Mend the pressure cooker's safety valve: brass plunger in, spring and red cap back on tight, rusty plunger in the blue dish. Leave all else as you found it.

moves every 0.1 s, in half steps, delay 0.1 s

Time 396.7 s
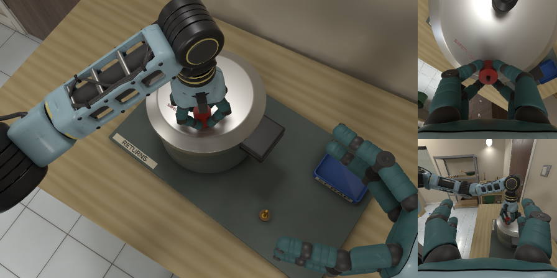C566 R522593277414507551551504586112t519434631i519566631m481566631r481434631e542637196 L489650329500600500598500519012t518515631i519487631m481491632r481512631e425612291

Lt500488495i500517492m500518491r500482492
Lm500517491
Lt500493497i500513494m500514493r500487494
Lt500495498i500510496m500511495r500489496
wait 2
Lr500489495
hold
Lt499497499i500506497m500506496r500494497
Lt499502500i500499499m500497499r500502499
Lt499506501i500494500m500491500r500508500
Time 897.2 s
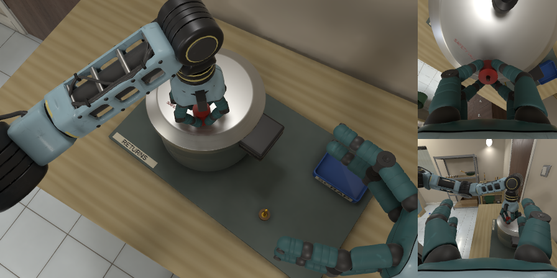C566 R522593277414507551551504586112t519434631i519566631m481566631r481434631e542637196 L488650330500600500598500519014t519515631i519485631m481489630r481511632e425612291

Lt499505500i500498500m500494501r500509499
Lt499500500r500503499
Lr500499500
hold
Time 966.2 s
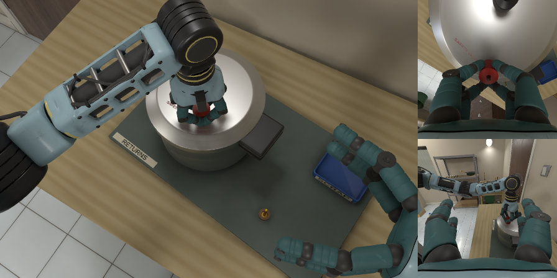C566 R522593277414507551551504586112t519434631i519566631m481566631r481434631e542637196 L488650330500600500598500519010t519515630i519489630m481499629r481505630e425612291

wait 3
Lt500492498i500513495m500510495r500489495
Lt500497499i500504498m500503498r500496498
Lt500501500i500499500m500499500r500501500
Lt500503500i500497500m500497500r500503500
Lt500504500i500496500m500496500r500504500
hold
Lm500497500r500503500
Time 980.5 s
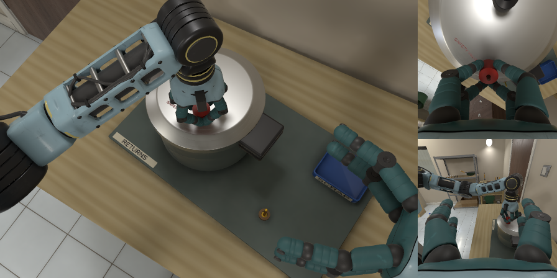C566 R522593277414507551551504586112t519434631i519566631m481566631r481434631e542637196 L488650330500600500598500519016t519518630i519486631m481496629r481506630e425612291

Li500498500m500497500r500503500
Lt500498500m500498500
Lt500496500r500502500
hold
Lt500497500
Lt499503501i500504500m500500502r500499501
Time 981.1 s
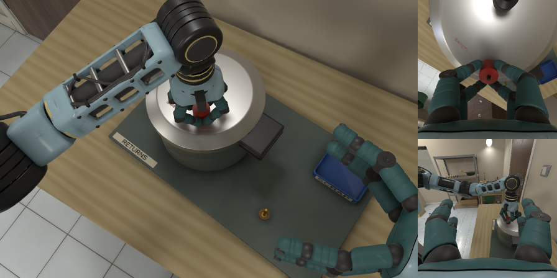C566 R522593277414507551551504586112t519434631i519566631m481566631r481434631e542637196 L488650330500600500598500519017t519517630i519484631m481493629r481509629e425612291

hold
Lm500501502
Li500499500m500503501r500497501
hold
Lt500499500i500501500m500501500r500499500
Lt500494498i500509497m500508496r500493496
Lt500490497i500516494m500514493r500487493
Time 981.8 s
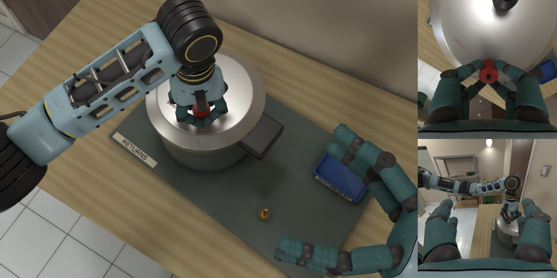C566 R522593277414507551551504586112t519434631i519566631m481566631r481434631e542637196 L488649330500600500598500519017t518519631i519486631m481493632r481508631e425612291

Lt500488496i500519492m500518490r500483491
hold
Lr500483491
hold
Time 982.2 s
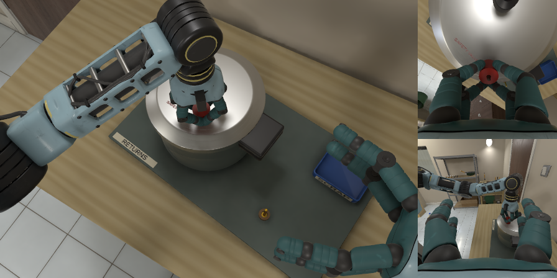C566 R522593277414507551551504586112t519434631i519566631m481566631r481434631e542637196 L488650330500600500598500519011t519516630i519489631m481499629r481505630e425612291

Lm500513493r500485492
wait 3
Lt500493498i500513495m500510495r500489495
Lt500498499i500504498m500503498r500496498
Lt500501500i500499500m500499500r500501500
Lt500503500i500497500m500497500r500503500
Lt500504500i500497500m500496500r500504500
Lt500503500
Lm500497500r500504500
Lt500497500m500497500
Lt500495500r500503500
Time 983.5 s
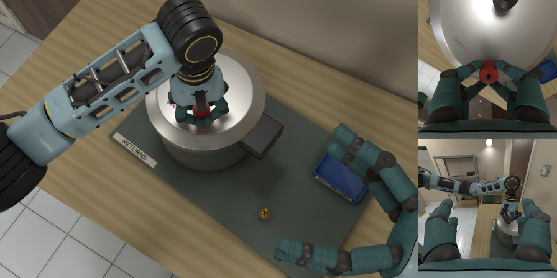C566 R522593277414507551551504586112t519434631i519566631m481566631r481434631e542637196 L488650330500600500598500519020t519520630i519485631m481494629r481509630e425612291

Lm500499500r500502500
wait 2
Lt500501501i500504501m500501502r500499502
hold
Lt500501500i500505500m500502501r500498501
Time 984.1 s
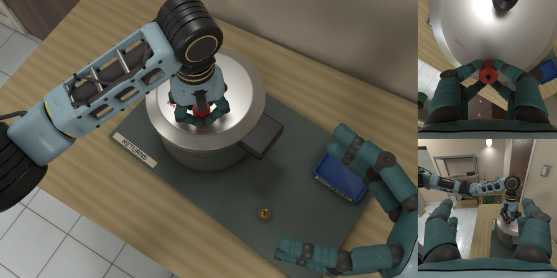C566 R522593277414507551551504586112t519434631i519566631m481566631r481434631e542637196 L488649330500600500598500519016t519518631i519486632m481494631r481510631e425612291

Li500500499m500502500r500495500
Lm500502500r500494500
L498500500t500495499i500509497m500506498r500493497
Lt500490497i500516494m500513494r500487493
Lt500487495i500521491m500517490r500483490
hold
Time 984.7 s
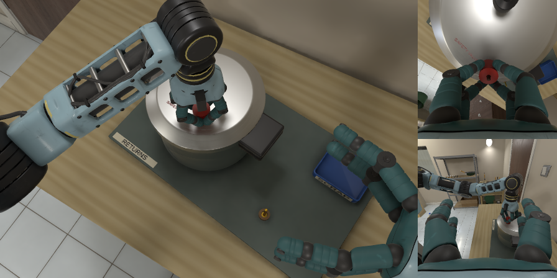C566 R522593277414507551551504586112t519434631i519566631m481566631r481434631e542637196 L488650330500600500598500519010t519515630i519489631m481498629r481505630e425612291

Li500519491m500512493r500486493
Lm500513493r500486493
hold
Lr500486492
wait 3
Lt499492498i500514494m500510495r500489495
Lt500497499i500505498m500503498r500496498
Lt500501500i500499500m500499500r500501500
Lt500503500i500497500m500497500r500503500
Lt500504500i500496500m500496500r500504500
hold
Lm500496500r500504500
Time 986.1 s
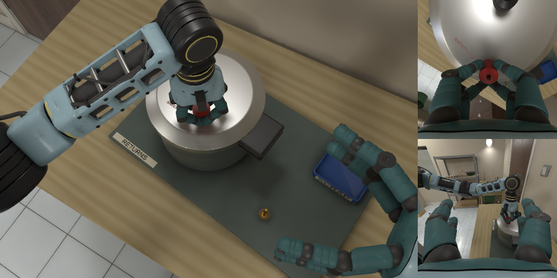C566 R522593277414507551551504586112t519434631i519566631m481566631r481434631e542637196 L488650330500600500598500519018t519519630i519485631m481496629r481507630e425612291

Lt500498500r500504500
Lt500496500
Lr500502500
hold
Lt500498499
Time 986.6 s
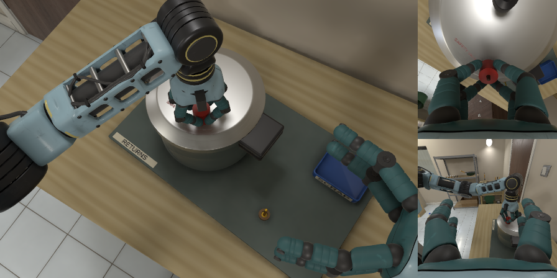C566 R522593277414507551551504586112t519434631i519566631m481566631r481434631e542637196 L488650330500600500598500519016t519517631i519485631m481493630r481511630e425612291

Lt499501501i500505500m500500502r500499502
Lm500501502
Li500505500r500498502
Li500500499m500502501r500496501
Li500500499r500494499
Lt500496499i500506498m500503499r500495498
Lt500491497i500513496m500510495r500490495
Lt500488495i500519492m500517490r500484491
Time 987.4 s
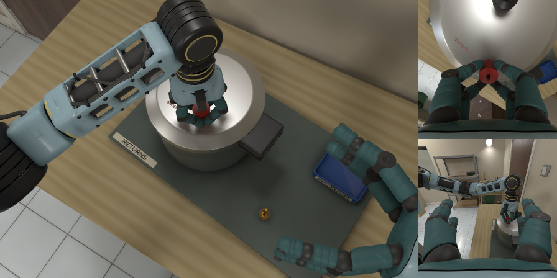C566 R522593277414507551551504586112t519434631i519566631m481566631r481434631e542637196 L488650330500600500598500519012t519516631i519488631m481495631r481508632e425612291

Lt500490496i500517493m500515492r500485492
Lt500492497i500514494m500510495r500490495
Lt500491497i500516493m500509495r500490495
Lt499490496i500518492m500511494r500489494
Lt499489496i500519491m500512493r500488494
Li500518492
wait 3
Lt500494498i500509496m500506497r500494497
Lt500499500i500499500m500499500r500501500
Lt500502500i500498500m500498500r500502500
Lt500504500i500496500m500496500r500504500
Lt500504500m500496500r500504500
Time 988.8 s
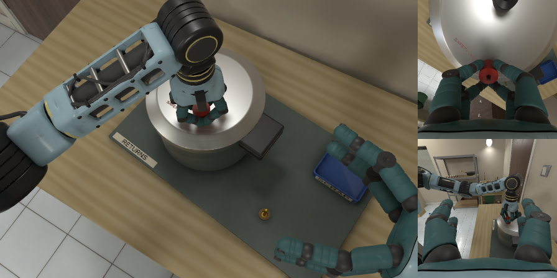C566 R522593277414507551551504586112t519434631i519566631m481566631r481434631e542637196 L488650330500600500598500519014t519517631i519487631m481497630r481507630e425612291

Li500497500m500496500r500504500
Lt500501500r500504500
Lt500497500m500498500
Lr500502500
hold
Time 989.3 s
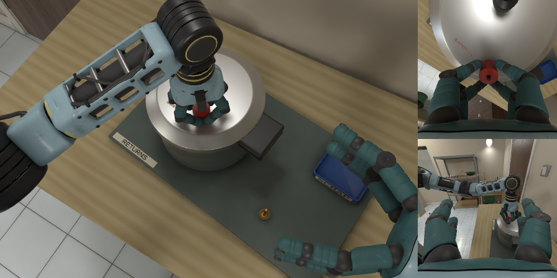C566 R522593277414507551551504586112t519434631i519566631m481566631r481434631e542637196 L488650330500600500598500519018t519517631i519483631m481493629r481511629e425612291

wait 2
Lt499495500i500505500m500501502r500499502
hold
Lt500501500i500505500m500502501r500498501
Li500501500m500503501r500496501
Lr500495500
Lm500502500r500494500
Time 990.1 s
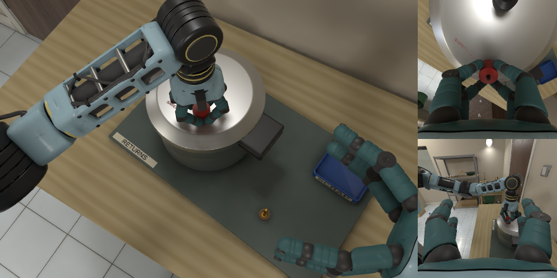C566 R522593277414507551551504586112t519434631i519566631m481566631r481434631e542637196 L488649330500600500598500519015t519518631i519486632m481494631r481510632e425612291

Lt500496499i500506498m500505498r500495498
Lt500491497i500513495m500511494r500489494
Lt500488495i500519491m500518490r500483490
Lt500490497i500516493m500515492r500485492
Lt499490496i500517492r500487493
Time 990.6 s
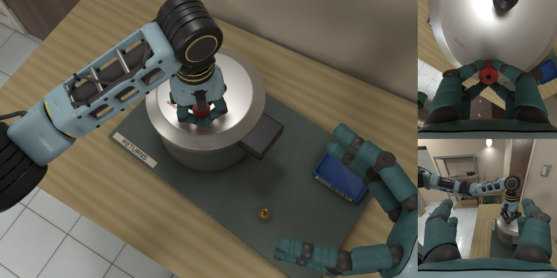C566 R522593277414507551551504586112t519434631i519566631m481566631r481434631e542637196 L488650330500600500598500519012t519516630i519488631m481498629r481505630e425612291

Li500517492m500513492r500486492
Lt499490496
Lt499491497i500516493m500512493r500488494
Lt499490496i500517492m500513492r500487493
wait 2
Lt500491497i500516493m500512494r500488494
Lt500493498i500513495m500509495r500490495
Lt500498499i500504498m500503498r500497498
Lt500501500i500499500m500499500r500501500
Lt500503500i500497500m500497500r500503500
Lt500504500i500496500m500496500r500504500
hold
Lm500496500r500504500
Lt500498500
Lt500496500
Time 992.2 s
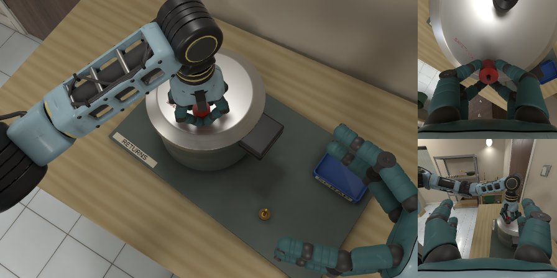C566 R522593277414507551551504586112t519434631i519566631m481566631r481434631e542637196 L488650330500600500598500519019t519519631i519484631m481494629r481509630e425612291

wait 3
Lt499501500i500505500m500500502r500499502
Lm500501502
Li500505500m500502501r500498501
Li500500499m500503500r500496500
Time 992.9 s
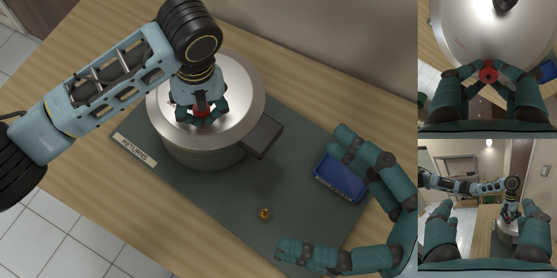C566 R522593277414507551551504586112t519434631i519566631m481566631r481434631e542637196 L488649330500600500598500519016t519518631i519486631m481494631r481509631e425612291

Li500499500m500502500r500495500
Lt500496499i500507497m500505498r500494497
Lt500492497i500515495m500512494r500488494
Lt500489495i500520491m500517490r500483490
Lt500494498i500513495m500511494r500488494
Lt500494498m500507496
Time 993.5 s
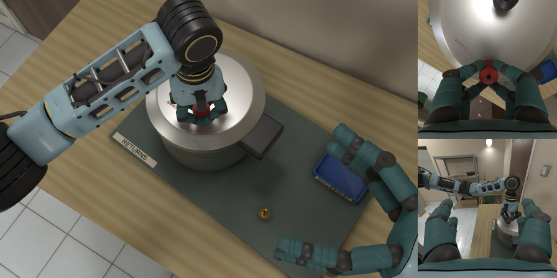C566 R522593277414507551551504586112t519434631i519566631m481566631r481434631e542637196 L488650330500600500598500519010t519515630i519489631m481499629r481505629e425612291

Lt500492498i500514494m500508496r500490495
Lt500491497i500516493m500511494r500487493
Li500517492m500512493
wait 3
Lt499493498i500513495m500509496r500490495
Lt500498499i500504498m500503498r500496498
Lt500501500i500499500m500499500r500501500
Lt500503500i500497500m500496500r500503500
Lt500503500i500497500r500504500
hold
Lm500498500
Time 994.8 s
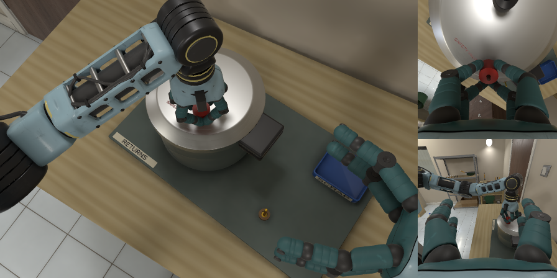C566 R522593277414507551551504586112t519434631i519566631m481566631r481434631e542637196 L488650330500600500598500519018t519519630i519485631m481496629r481509630e425612291

Lt500498500m500498500r500503500
Lt500496500m500498500
Lr500501500
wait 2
Lt499501501i500504500m500499503r500499502
Lt499502501
Li500505500m500500502r500498501
Li500499500m500502501r500496500
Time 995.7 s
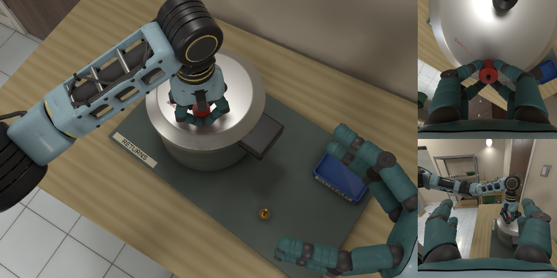C566 R522593277414507551551504586112t519434631i519566631m481566631r481434631e542637196 L488649330500600500598500519015t519518631i519486631m481494631r481510631e425612291

Lr500495500
Lt500498499i500503499m500501499r500498499
Lt500494498i500510497m500507496r500492496
Lt500490496i500517493m500514492r500486492
Lt500490496i500516493m500515492r500485492
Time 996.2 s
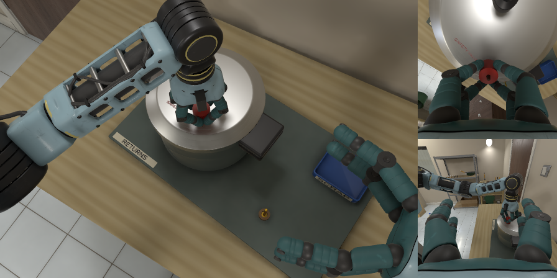C566 R522593277414507551551504586112t519434631i519566631m481566631r481434631e542637196 L488650330500600500598500519012t519516630i519488631m481495630r481508631e425612291

Lt500493498i500512495m500511495r500488495
Lt500492497i500514494
Lt500491497i500516493m500509495r500489495
Lt500490496i500517492m500513493r500486492
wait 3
Lt499493498i500513495m500509495r500490495
Lt500498499i500505498m500503498r500496498
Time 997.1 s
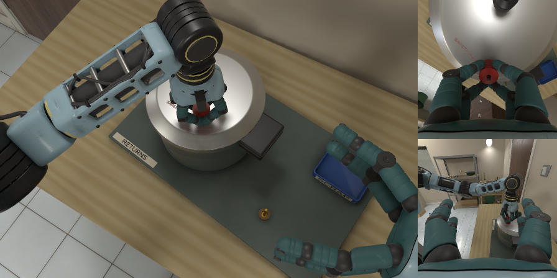C566 R522593277414507551551504586112t519434631i519566631m481566631r481434631e542637196 L488650330500600500598500519014t519517630i519487631m481498629r481506630e425612291

Lt500501500i500499500m500499500r500501500
Lt500503500i500497500m500497500r500503500
Lt500503500i500497500m500496500r500504500
hold
Li500498500m500497500r500503500
Lt500498499m500497500r500503500
Lt500496499
Lt500496500m500499501
hold
Lr500500501
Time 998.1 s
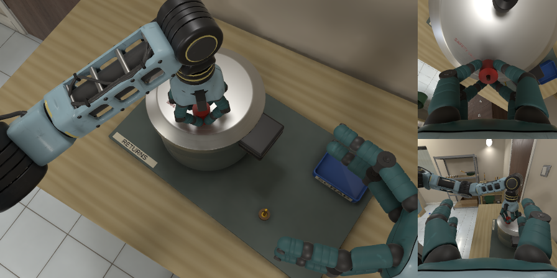C566 R522593277414507551551504586112t519434631i519566631m481566631r481434631e542637196 L488650330500600500598500519016t519516630i519484631m481494630r481510629e425612291

Lt499502501i500505500m500501502r500499502
Lt499503501m500502502
Li500505500m500502501r500497501
Li500500499r500496500
Li500499500r500494500
Lt500497499i500505498m500505498r500495498
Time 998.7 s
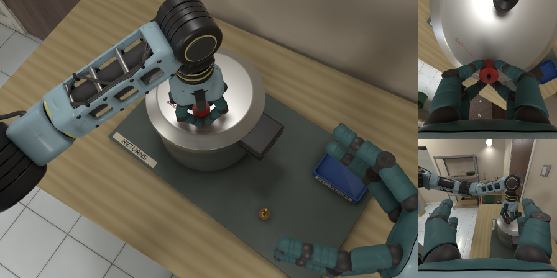C566 R522593277414507551551504586112t519434631i519566631m481566631r481434631e542637196 L488649330500600500598500519016t518519631i519486631m481495631r481508632e425612291

Lt500492497i500513495m500512494r500489494
Lt500488496i500519492m500518491r500483491
Lt500489496i500519492m500518490r500483491
Lt500491497i500516493m500511494r500489494
Lt500490496i500517492m500514492r500486492
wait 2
Lt500491497
Lt500493498i500513495m500510494r500489495
Lt500498499i500504498m500503498r500496498
Lt500501500i500499500m500499500r500501500
Lt500503500i500497500m500497500r500504500
Lt500503500i500497500m500496500r500504500
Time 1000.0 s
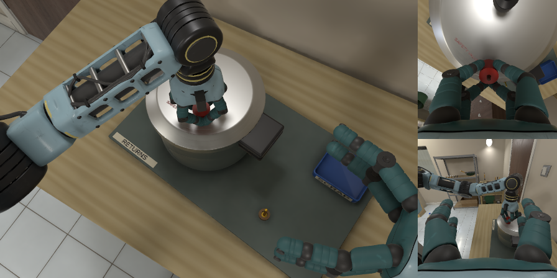C566 R522593277414507551551504586112t519434631i519566631m481566631r481434631e542637196 L488650330500600500598500519015t519518630i519487631m481498630r481507630e425612291

hold
Lm500497500r500503500
Lt500498500
Lt500495500
Lt500496500
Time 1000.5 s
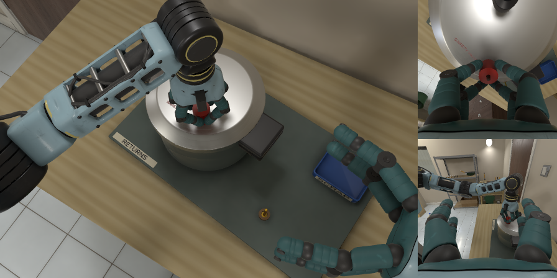C566 R522593277414507551551504586112t519434631i519566631m481566631r481434631e542637196 L488650330500600500598500519017t519518630i519485631m481495629r481510630e425612291

Lm500499501
hold
Lt499501501i500505501m500501502r500499502
Li500505500
Li500502500r500497501
L496500500i500499499m500501500r500495500
Li500502499r500496499
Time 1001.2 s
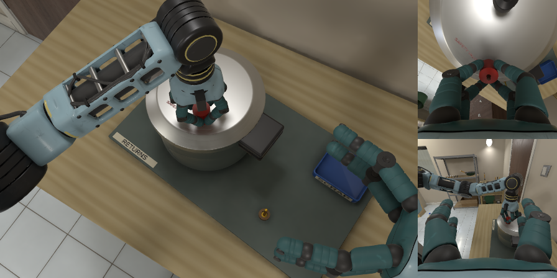C566 R522593277414507551551504586112t519434631i519566631m481566631r481434631e542637196 L488649330500600500598500519016t518518631i519486631m481495631r481509632e425612291

Lt500494498i500510496m500508496r500493496
Lt500490496i500517493m500514492r500487493
Lt500488495i500520492m500518490r500482491
Li500518492r500482491
Lt500489496m500513493r500487493
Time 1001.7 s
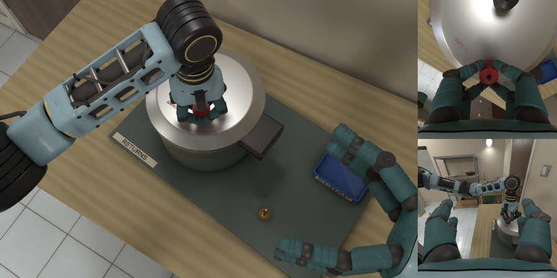C566 R522593277414507551551504586112t519434631i519566631m481566631r481434631e542637196 L488650330500600500598500519010t519516630i519489631m481500629r481505630e425612291

hold
Lm500513492r500486492
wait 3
Lt500492497i500513495m500510495r500489495
Lt500497499i500504498m500504498r500496498
Lt500501500i500499500m500499500r500501500
Lt500503500i500497500m500497500r500503500
Lt500504500i500497500m500496500r500504500
hold
Li500498500m500496500r500504500
Lt500498500
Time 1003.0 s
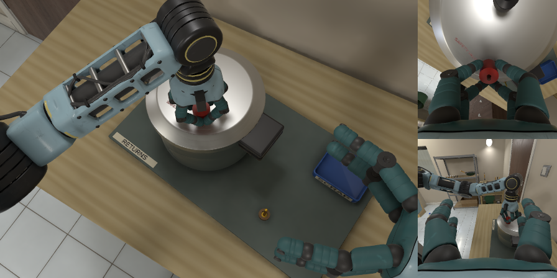C566 R522593277414507551551504586112t519434631i519566631m481566631r481434631e542637196 L488650330500600500598500519019t519520630i519485631m481495629r481510629e425612291

Lt500496500r500503500
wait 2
Lt500498500r500500501
Lt499501500i500505500m500500502r500499502
hold
Li500505500m500501502r500497501
Li500500499m500502501r500495500
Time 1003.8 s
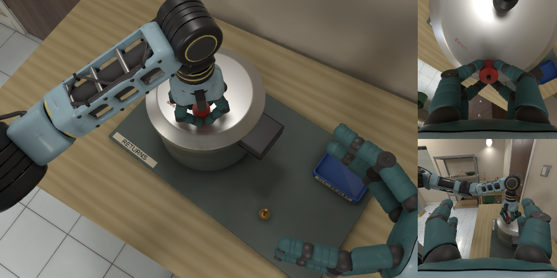C566 R522593277414507551551504586112t519434631i519566631m481566631r481434631e542637196 L488649330500600500598500519015t519518631i519487631m481495631r481511631e425612291

Li500499500r500494500
Lr500494499
Lt500496499i500509497m500507497r500493497
Lt500492497i500515494m500513493r500487493
Lt500489496i500520491m500518490r500482490
Li500517492r500482490
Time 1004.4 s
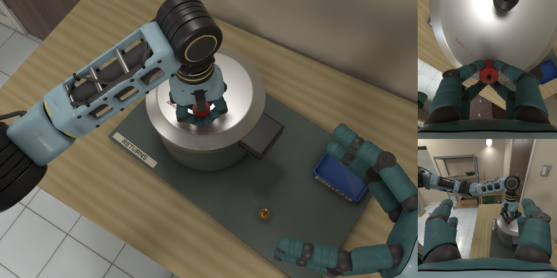C566 R522593277414507551551504586112t519434631i519566631m481566631r481434631e542637196 L488650330500600500598500519011t519516630i519489631m481499629r481506630e425612291

Lt500490497i500517492m500512494r500486493
Lm500513493r500485492
Lm500513492
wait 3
Lt500493498i500513495m500510495r500489495
Lt500498499i500504498m500503498r500496498
Lt500501500i500499500m500499500r500501500
Lt500503500i500497500m500496500r500504500
Lt500504500i500497500m500496500r500504500
Lt500503500
Lr500503500
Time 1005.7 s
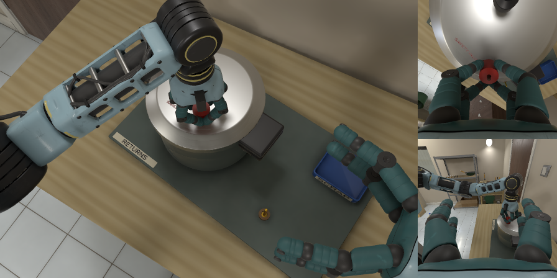C566 R522593277414507551551504586112t519434631i519566631m481566631r481434631e542637196 L488650330500600500598500519019t519521630i519485631m481495629r481509630e425612291

Lt500497500m500498500
Lt500495500r500502500
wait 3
Lt499501500i500505500m500500502r500498501
hold
Lm500501502r500497501
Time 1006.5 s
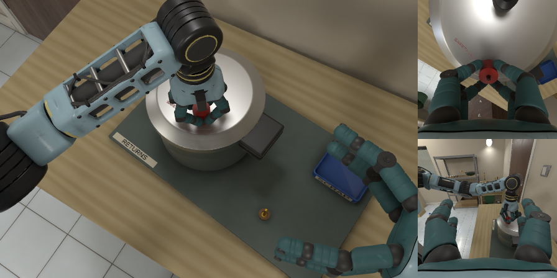C566 R522593277414507551551504586112t519434631i519566631m481566631r481434631e542637196 L488650330500600500598500519015t519517631i519486631m481494630r481510631e425612291

Lt500501500i500499500m500501501r500495500
hold
Lt500498499i500506498m500504498r500495498
Lt500493498i500513495m500510495r500489495
Lt500489497i500519492m500517491r500483491
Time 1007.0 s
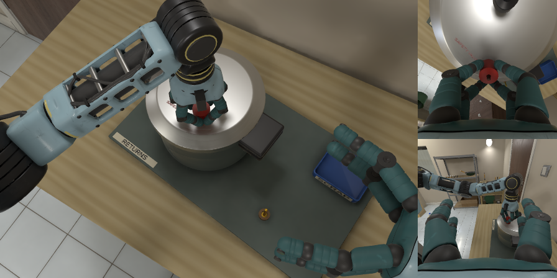C566 R522593277414507551551504586112t519434631i519566631m481566631r481434631e542637196 L488649330500600500598500519013t519517630i519488631m481495631r481508632e425612291

Lt500489496i500519491r500482490
hold
Lr500485492
hold
Lm500513492
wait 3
Lt500493498i500514494m500510495r500489494
Lt500498499i500505498m500504498r500496498
Lt500501500i500499500m500499500r500501500
Lt500503500i500497500m500497500r500503500
Lt500503500i500497500m500496500r500504500
hold
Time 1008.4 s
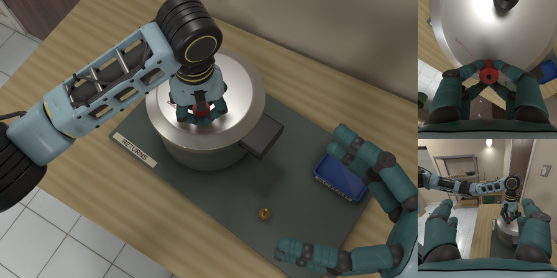C566 R522593277414507551551504586112t519434631i519566631m481566631r481434631e542637196 L488650330500600500598500519017t519519630i519486631m481496629r481508630e425612291

Li500498500m500497500r500503500
Lt500498500m500497500r500503500
Lt500495499
Lt500495500
Lr500501501
Lm500500501
Lt499502501i500505500m500500502r500499502
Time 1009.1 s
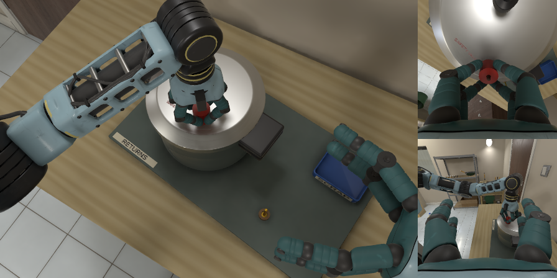C566 R522593277414507551551504586112t519434631i519566631m481566631r481434631e542637196 L488649330500600500598500519015t519517631i519485631m481494630r481510631e425612291

Lm500501502r500497501
Li500505500m500502501r500496500
Lt500501500i500500499r500494500
Lt500496499i500505498m500503499r500495498
Lt500491497i500512495m500509495r500489494
Lt500488496i500519492m500516491r500483491
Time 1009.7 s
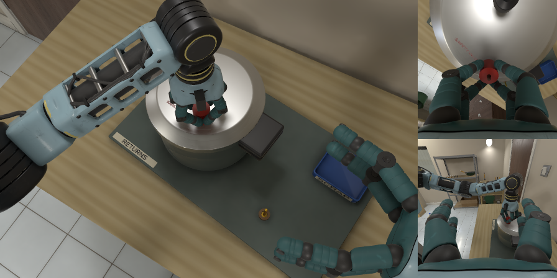C566 R522593277414507551551504586112t519434631i519566631m481566631r481434631e542637196 L488649330500600500598500519014t518517631i519487631m481494631r481508632e425612291

Lt500491497i500516493m500513493r500485493
Lt500493497i500513494m500508496r500490495
Lt500491497i500515493m500508496
Lt500490496i500516492m500511494r500487493
Li500517492m500512493
Lr500486492
